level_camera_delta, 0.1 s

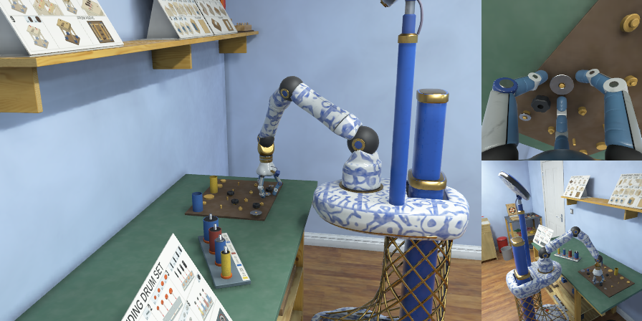R 97 748 2030, 0 100 0, -100 0 2, 49, tips 0 -33 146, 28 16 146, -28 16 146. Base. Camera 772, -1 28 96, 100 3 0

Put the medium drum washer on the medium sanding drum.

R500499500500500500497t500503500i498499500m501499500 B500500500
